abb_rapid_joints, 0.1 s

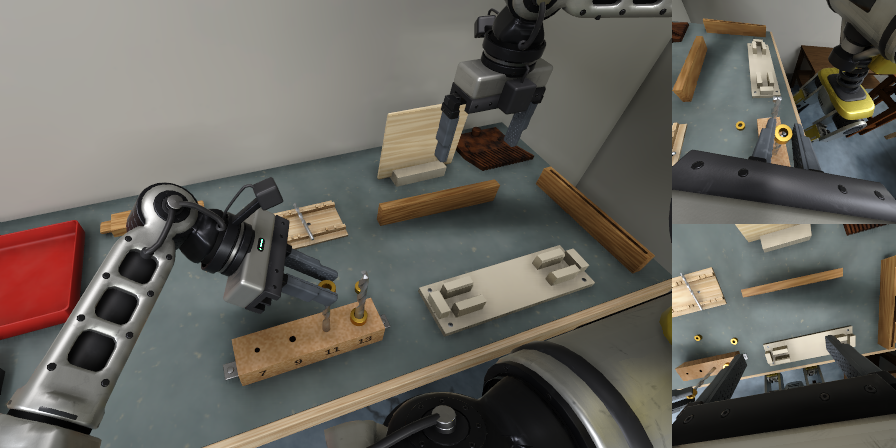R joints 135 17 -112 91 -48 86 -116, 403 -41 237, 0 0 -100, 0 -100 0, 110. L joints 58 85 -53 116 -36 85 -79, 293 231 154, -28 -77 -57, -94 34 0, 23. Torso joints 362. Base. Camera 31 323 577, 63 -24 -74, -34 -94 3
T_ROB_R: MoveAbsJ [134.8,17.0,-111.6,90.6,-47.5,85.7,-116.5], vmax, fine, tool0;
T_ROB_R: g_MoveTo 110.0;
T_ROB_L: MoveAbsJ [58.4,84.6,-52.9,115.6,-36.1,85.4,-79.4], vmax, fine, tool0;
T_ROB_L: g_MoveTo 22.8;
Set_torso [361.6];
Set_base [0.0,0.0,0.0];

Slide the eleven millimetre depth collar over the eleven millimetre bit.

T_ROB_L: MoveAbsJ [56.5,84.8,-54.0,115.7,-37.2,83.9,-81.6], vmax, fine, tool0;
T_ROB_L: g_MoveTo 0.7;
Set_base [-0.2,0.0,0.0];
